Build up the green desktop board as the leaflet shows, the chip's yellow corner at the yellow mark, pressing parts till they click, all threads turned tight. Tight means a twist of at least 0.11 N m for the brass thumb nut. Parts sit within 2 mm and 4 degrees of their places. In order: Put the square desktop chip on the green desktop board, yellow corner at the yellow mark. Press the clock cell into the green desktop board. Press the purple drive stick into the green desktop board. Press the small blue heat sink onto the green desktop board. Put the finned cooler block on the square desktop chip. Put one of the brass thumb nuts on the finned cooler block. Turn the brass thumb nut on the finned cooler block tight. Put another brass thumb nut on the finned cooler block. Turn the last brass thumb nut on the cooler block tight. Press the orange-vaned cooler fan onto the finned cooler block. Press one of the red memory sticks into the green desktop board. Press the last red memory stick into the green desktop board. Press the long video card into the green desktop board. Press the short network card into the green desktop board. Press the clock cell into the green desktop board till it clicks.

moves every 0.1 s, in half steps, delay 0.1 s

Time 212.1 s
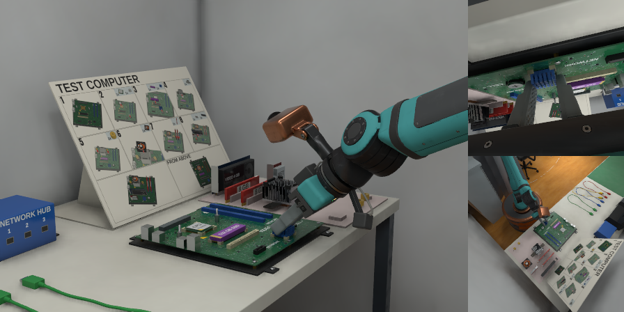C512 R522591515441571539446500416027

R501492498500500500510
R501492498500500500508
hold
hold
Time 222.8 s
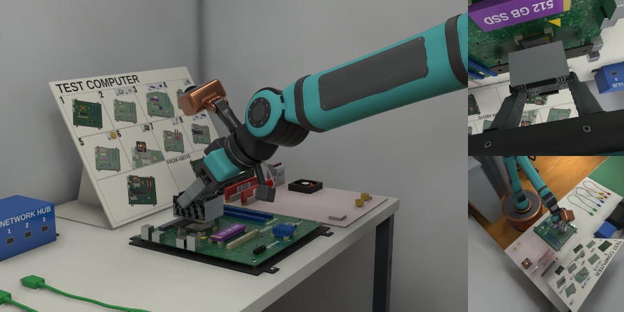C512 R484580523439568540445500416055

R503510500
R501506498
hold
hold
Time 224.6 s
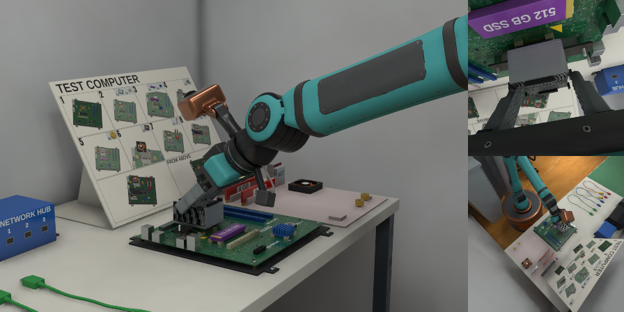C512 R483581523438568539446500416065

R531444515496486492500
R552456528493476486500
R570468537491468485500
R579480542490462481500
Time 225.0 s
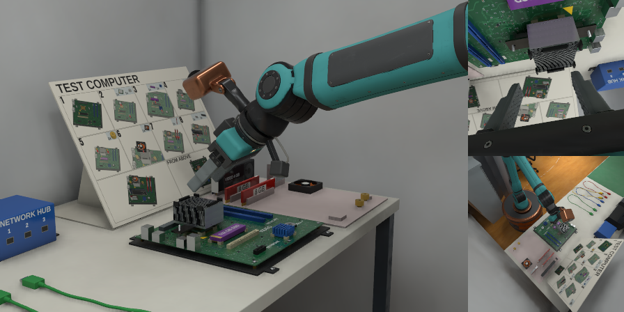C512 R490573526439573532454500411065

R582488545491460480463
R586494547492460478500
R587500546495460478500
R588504547496460476500
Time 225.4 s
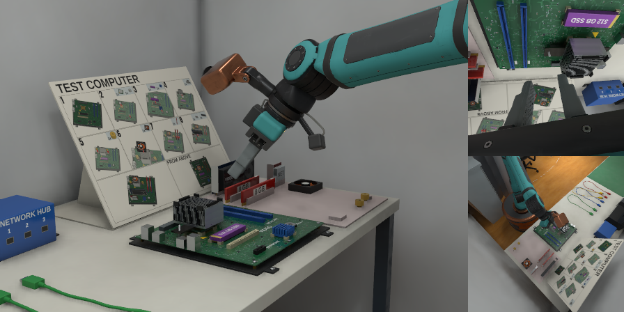C512 R504571535443581513478500402028

R588506547498460477500
R587508548499460476500
R589508550499460476500
R589510550500460474500
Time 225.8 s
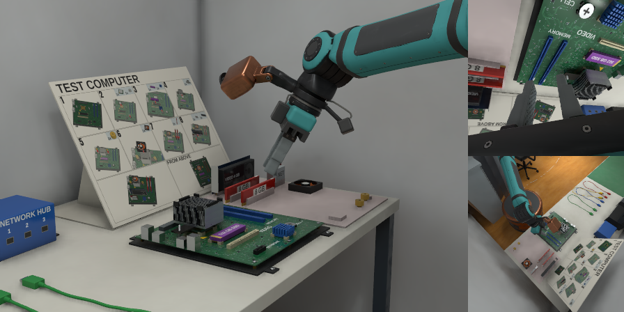C512 R520572543454589499503501400028

R589512550502462476500
R589514550505462475500
R590514551506460477500
R589514552508460478500
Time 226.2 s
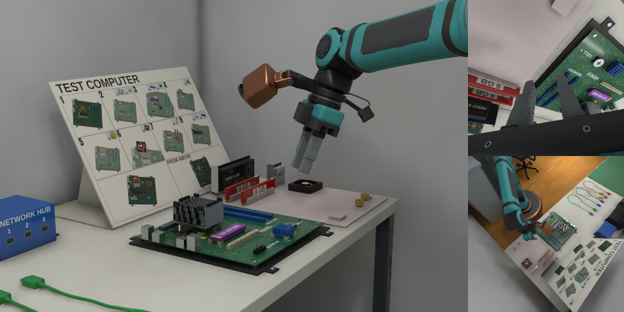C512 R536574553468594491527500404028

R589516552509460476500
R589516552511460478500
R588518554511460478500
R588518557512462479500
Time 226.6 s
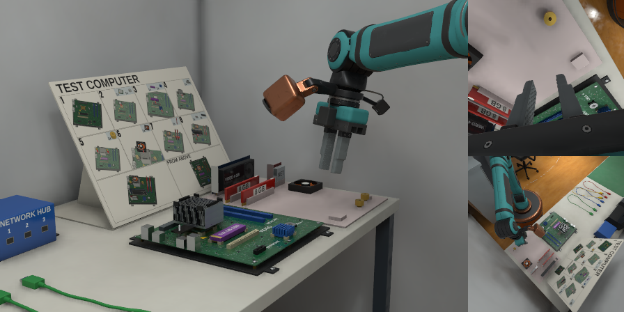C512 R552577563483598490551500414028

R586518556514462480500
R579518552515464481500
R568516543516468484500
R549514532512478489500
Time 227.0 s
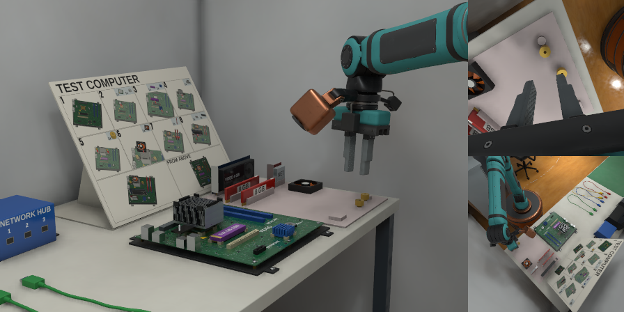C512 R567581573495600496570500428028

R533512520506486492500
R515508510504494495500
hold
hold
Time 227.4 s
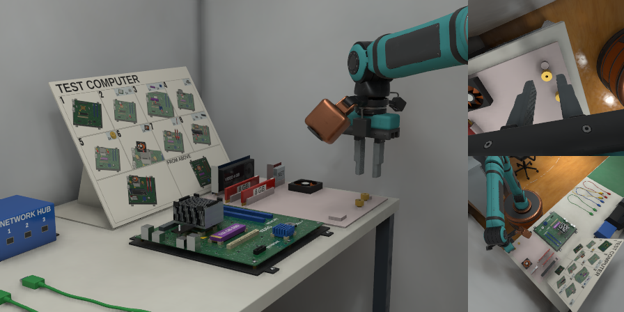C512 R572583576500600499576500435028

hold
hold
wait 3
R497516495
R495532493500498500500
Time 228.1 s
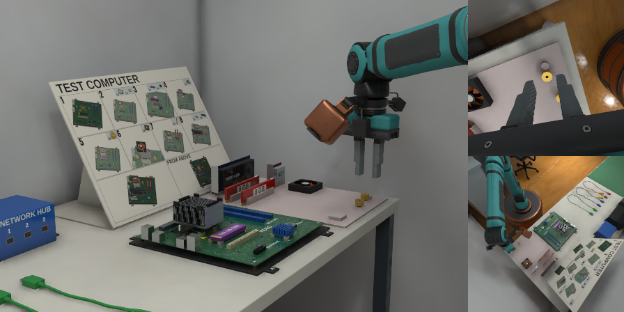C512 R572583576500600500576500434028

R494544492
R495542493
R496536492
R498528493
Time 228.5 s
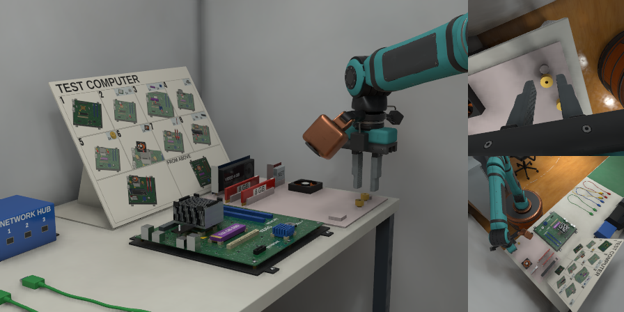C512 R571591575500600500576500435028

R498516496
hold
hold
R500496497
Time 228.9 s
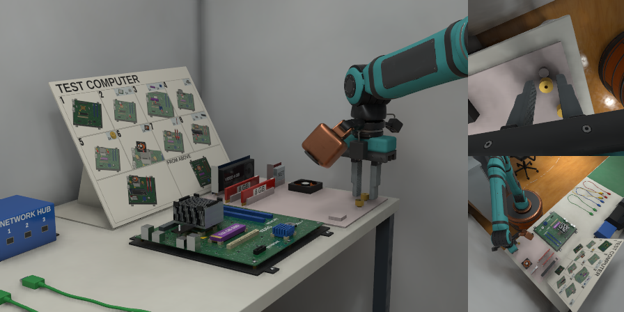C512 R571594575500600500576500435028

hold
hold
hold
R500498497500500500471
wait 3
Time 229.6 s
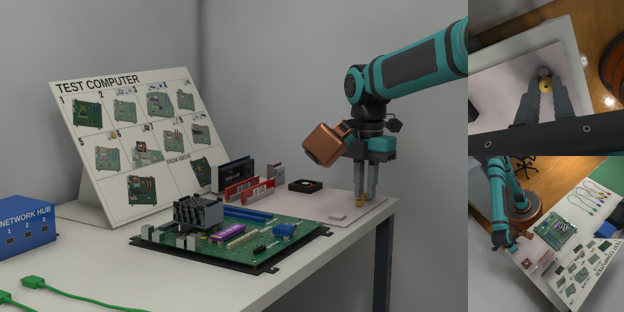C512 R571594575500600500576500435017

R498488499
R495472496
R483454486500492500500
R459444469500480500500
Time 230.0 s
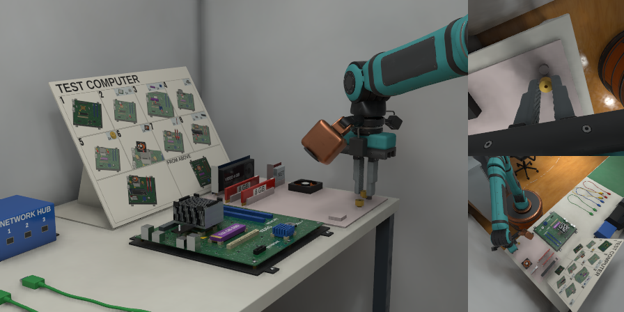C512 R570592575500600500576500435017

R433442450501470498500
R412446438501462498500
R401452429500458500500
R398460426499454502500
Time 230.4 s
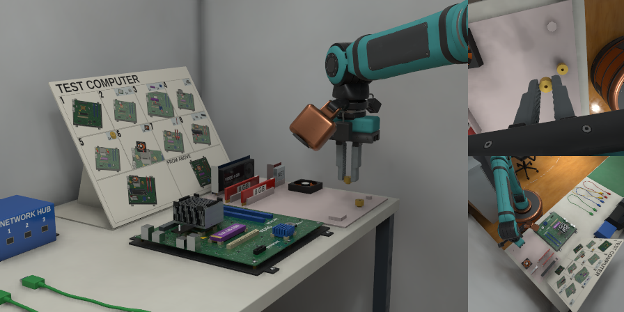C512 R558582566501600500587499451017

R398464426499454502500
R399468425499454502500
R398472426499454502500
R396474425499454502500
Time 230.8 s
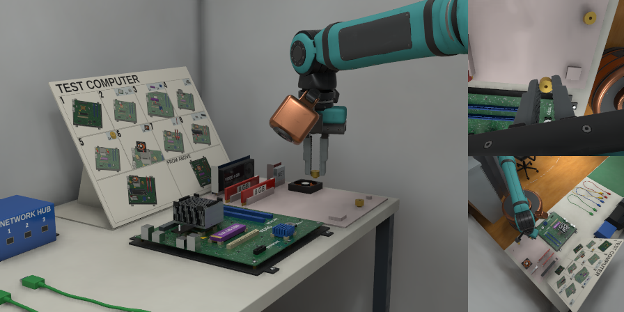C512 R539576553501600500598500478017

R396478425500454500500
R396480425500454500500
R398482426499454502500
R398484426499454502500
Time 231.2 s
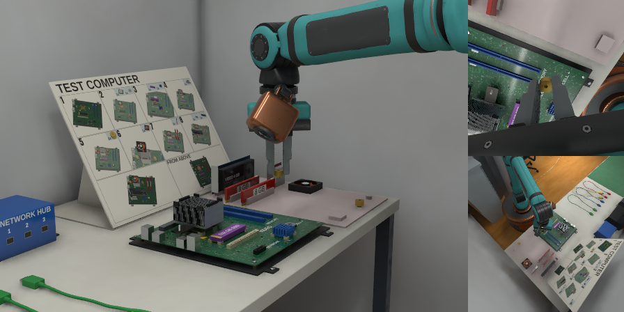C512 R520573539501600501600499507017

R399486427499454502500
R399490425499454502500
R399496425499454502500
R398502426499454502500
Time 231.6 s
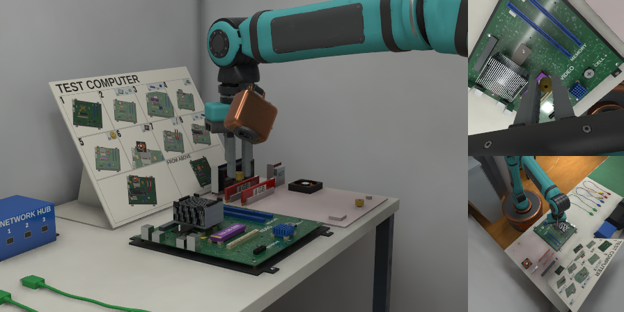C512 R502571526500600500593499536017

R401510429500456500500
R405520432500458500500
R423534442499464502500
R449548461499476502500
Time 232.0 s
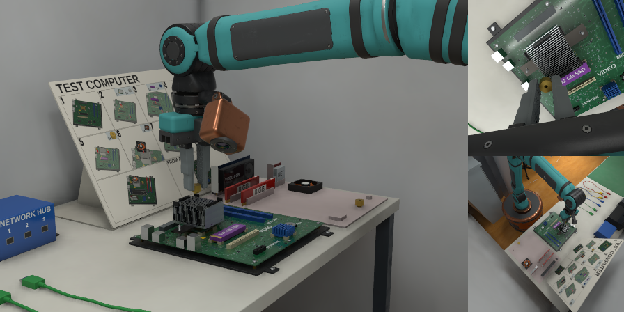C512 R484573513501600501580499560017

R475554480499488502500
R494548492
R500532497
hold
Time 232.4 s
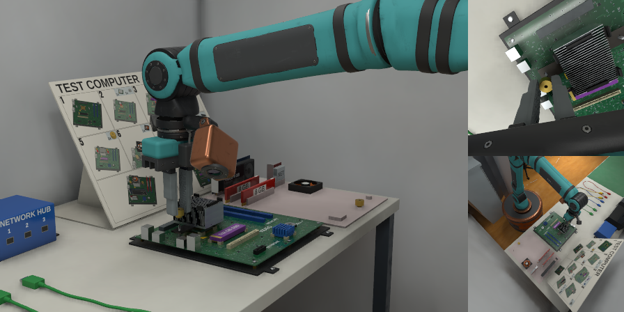C512 R479583509500600500575500566017

hold
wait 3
R503496500
R506496499
hold
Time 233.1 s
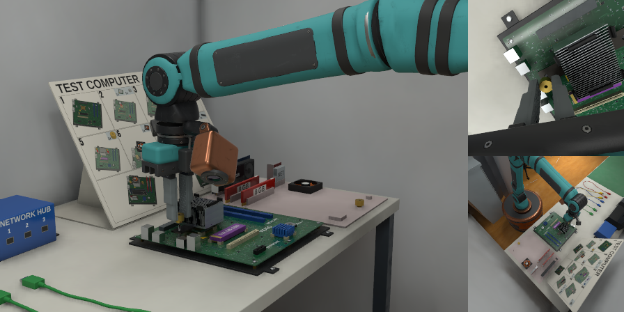C512 R479584509500600500575500566017

hold
hold
R502504501
R502512501
R502516501
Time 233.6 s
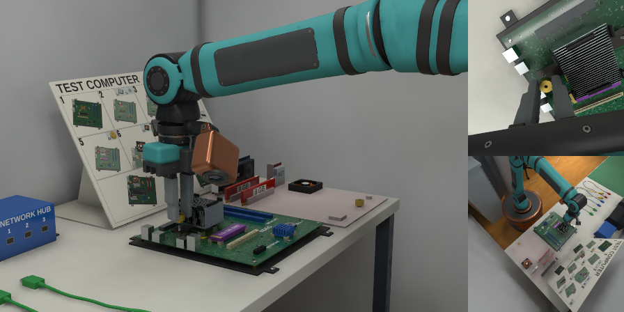C512 R479584509500600500575500566017

R502516501500506500500
R503508500500542500500
R503504500500584500500
R503500500500614500500
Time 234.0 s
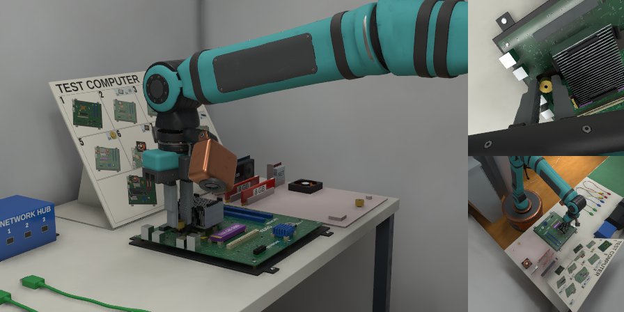C512 R479587510500600500580500560016

R503500500500622500500
R503500500500624500500
R503500500502624501500
R503500500502626501500
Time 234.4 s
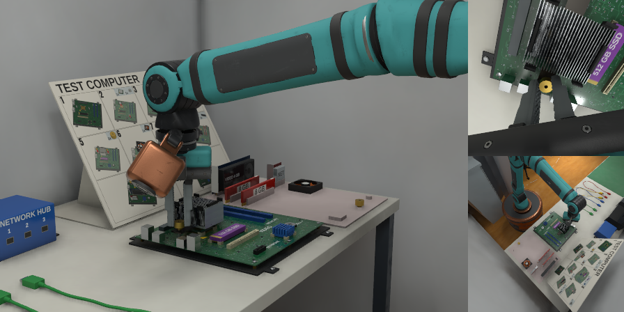C512 R479587510501600500600499491016

R503500500502626501500
R503500500500626500500
R503500500502624501500
R503500500502624501500
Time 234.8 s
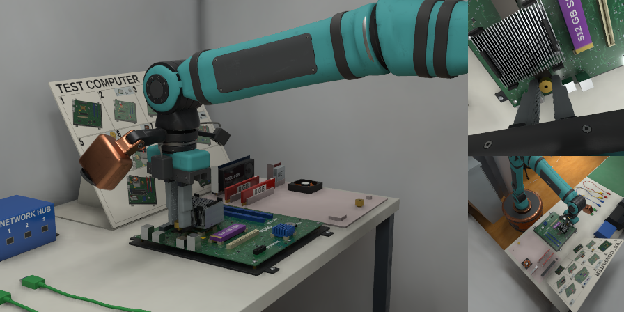C512 R479587510500600500564499423016

R503500500502624501500
R503500500502624501500
R503500500500624500500
R502500501501626498500
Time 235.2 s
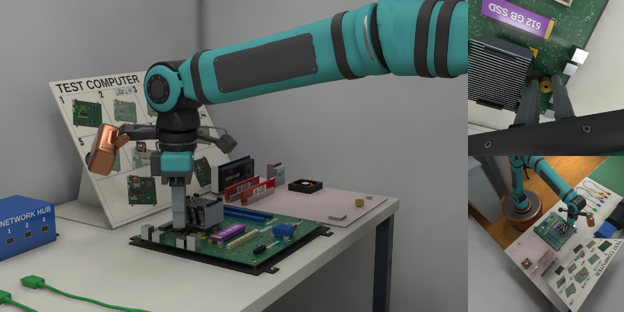C512 R479587510500600499491499400016

R502500501501626498500
R502500501501624498500
R503500500503624500500
R503500500501624498500
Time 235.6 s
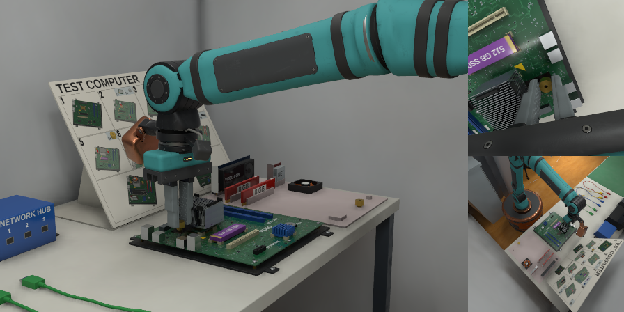C512 R479588510500600499423499436016

R503500500501626498500
R503500500500624500500
R503498500500624500500
R503498500500624500500
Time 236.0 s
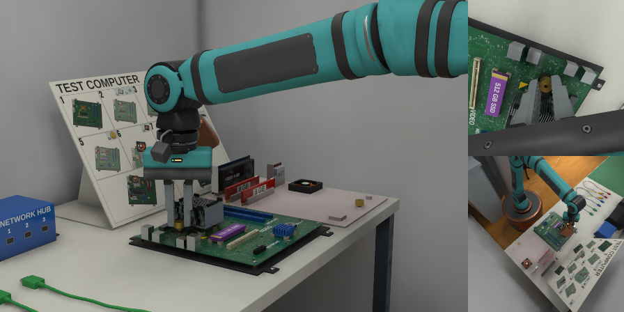C512 R479588510500600500400500510016

R503498500498626499500
R503498500498624499500
R503498500498624499500
R503498500500624500500
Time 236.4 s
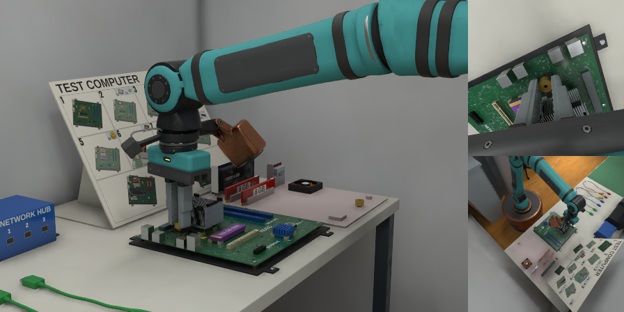C512 R479588510499600500437500577016

R503498500500624500500
R503498500498624499500
R503498500498616499500
R503498500500580500500
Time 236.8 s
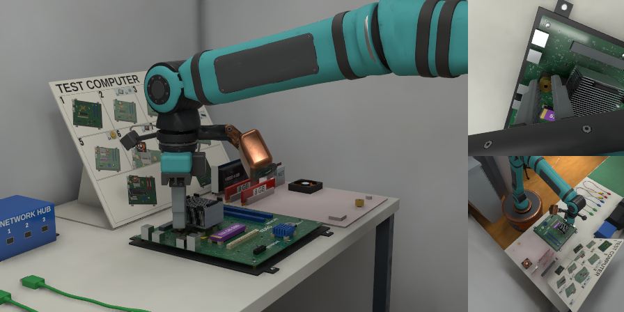C512 R479588510500600500510500600016

R503498500500540500500
hold
hold
hold
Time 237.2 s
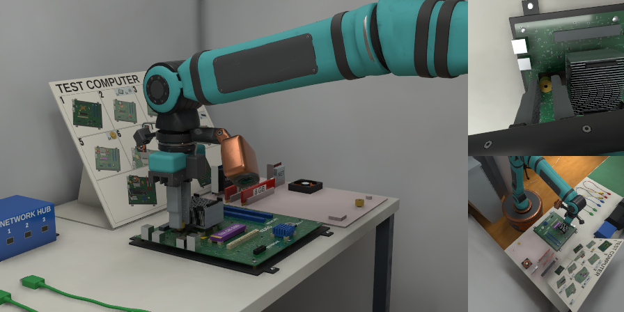C512 R479588510500600500545500590016

R502498501500498500510
R502498501500498500507
R503498500500492500500
R504498498500456500500
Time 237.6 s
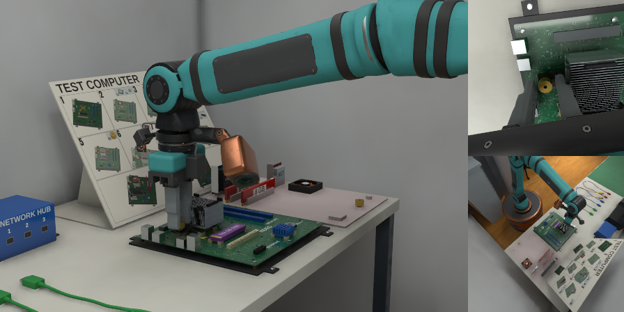C512 R479588510500600500544500590023

R504496498500414500500
R501496498500386500500
R501496498500378500500
R501498498500376500500
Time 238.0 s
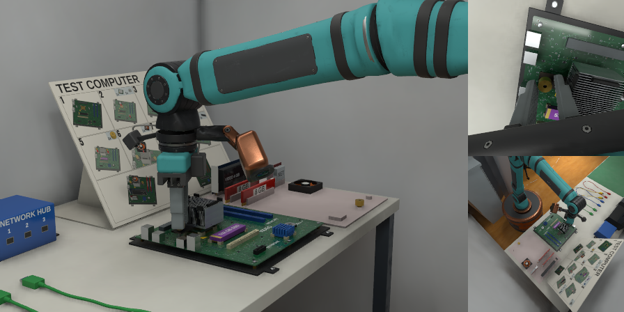C512 R479588510500600500503500600023

R503498500502376501500
R503498500502376501500
R503496500502376501500
R503496500500376500500
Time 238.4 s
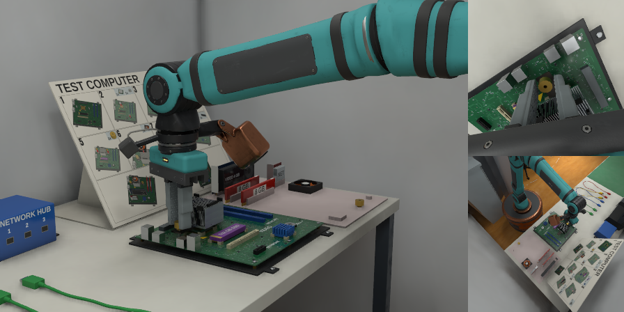C512 R479588510500600500431500573023

R501496498500376500500
R501498498500376500500
R503498497499376502500
R504498498499376502500
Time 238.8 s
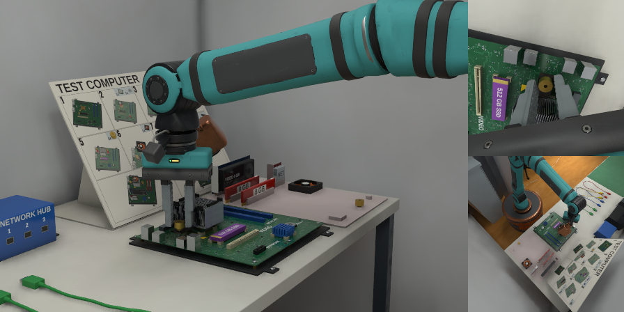C512 R479588510501600500400501503023

R503496500500376503500
R503496500500376503500
R503496500502376501500
R503498500500376500500
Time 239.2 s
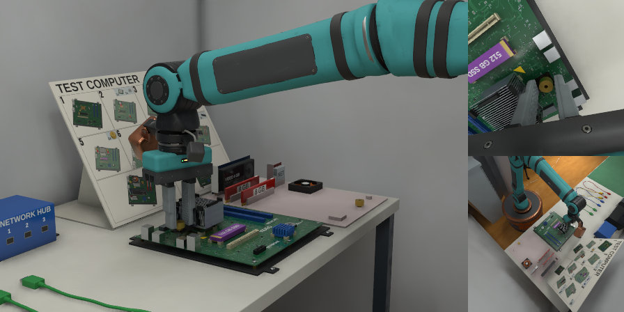C512 R479588510500600500427500431023

R503496500500376500500
R503496500499376502500
R503496500499376502500
R503498500499376502500
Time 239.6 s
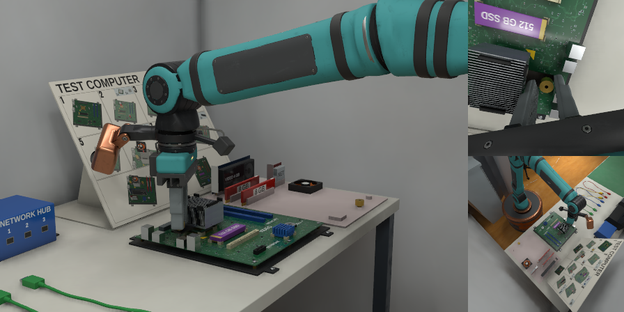C512 R479588510500600500497500400023

R501498498500376500500
R501498498500376500500
R503496500500376500500
R503496500498376499500
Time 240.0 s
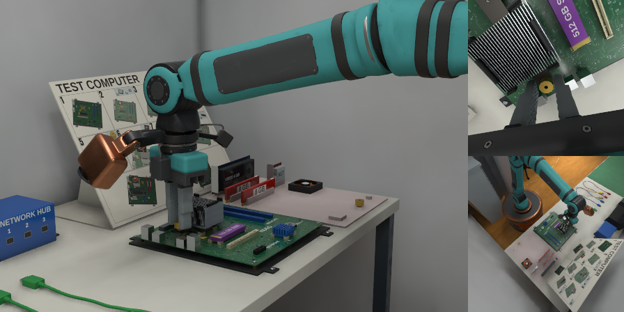C512 R479588510500600501569500428023

R503496500498376499500
R501498498498376499500
R503498500500376500500
R503496500500376500500
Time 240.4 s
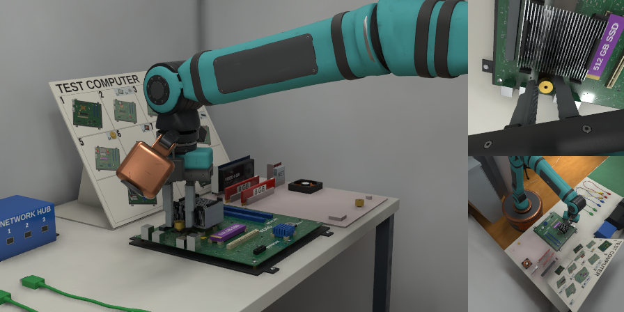C512 R479588510500600500600500498023

R503496500500382500500
R501496498500420500500
R501498498500462500500
hold
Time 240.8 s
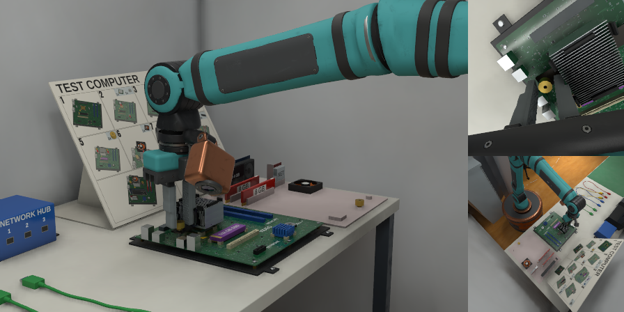C512 R479588510500600500577500564023

hold
hold
R503496500500500500477
hold
hold
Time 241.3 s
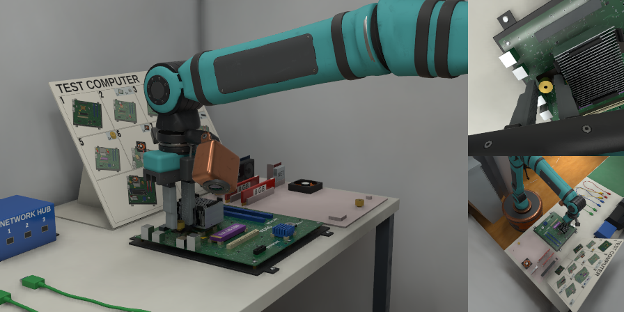C512 R479588510500600500575500567018

hold
R503496500500524500500
R503496500500566500500
R503496500500602500500
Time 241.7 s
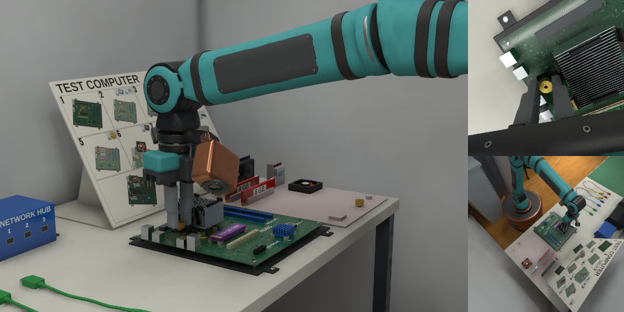C512 R479588510500600500577500564017

R503496500500620500500
R503496500500622500500
R503496500500624500500
R503496500500624500500
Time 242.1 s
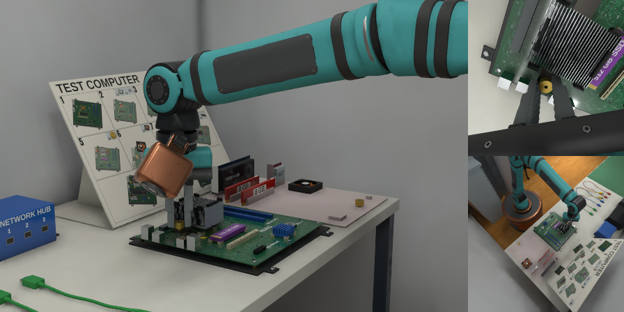C512 R479588510500600500600500501017

R503496500500624500500
R503496500500624500500
R503496500502624501500
R503496500502624501500
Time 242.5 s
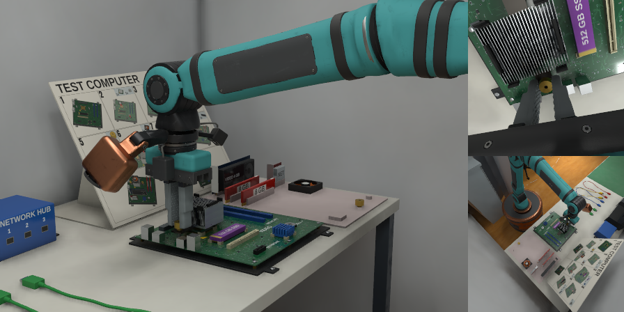C512 R479588510500600499571499430017

R503496500502624501500
R503496500501624498500
R503496500501624498500
R503496500501624498500
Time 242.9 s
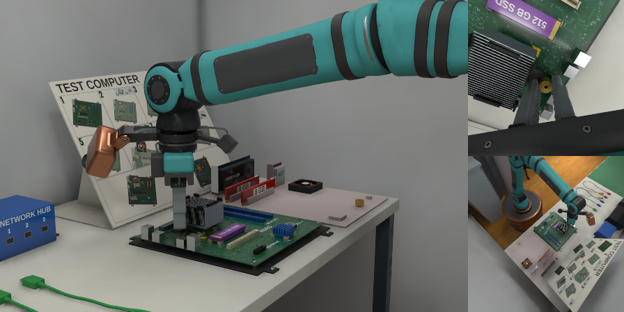C512 R479588510500600499500499400017

R503496500503624500500
R503496500503624500500
R503496500501624498500
R503496500501624498500
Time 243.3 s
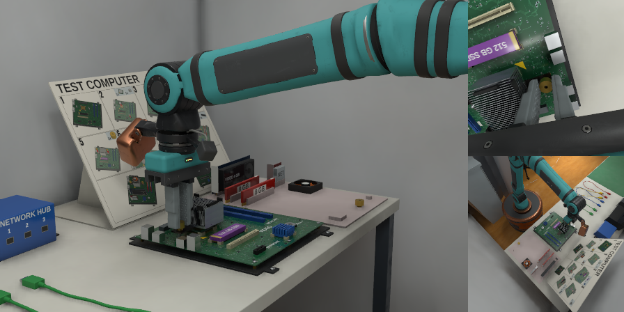C512 R479588510500600499430499429017

R503496500501624498500
R503496500501624498500
R503496500501624498500
R503496500501624498500
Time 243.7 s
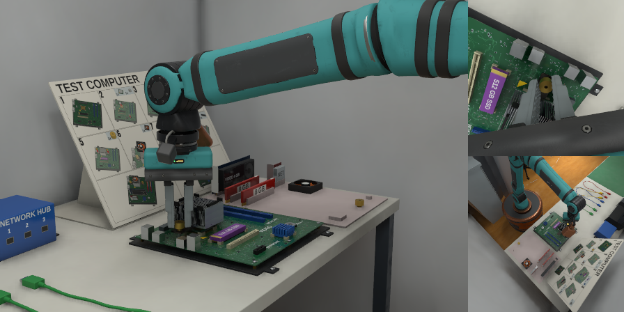C512 R479588510500600500400500500017

R503496500500624500500
R503496500500624500500
R503496500498624499500
R504496501498624499500
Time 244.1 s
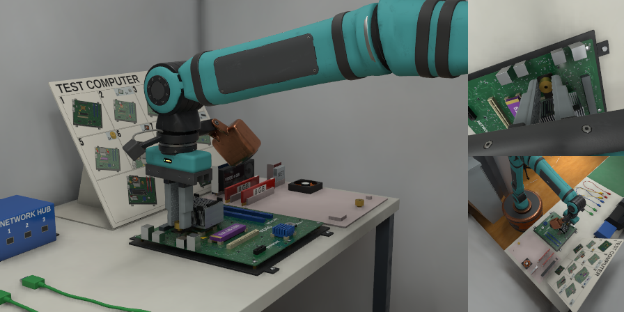C512 R479588510500600500429499571017

R503496500498624499500
R503496500500624500500
R503496500500624500500
R503496500500602500500
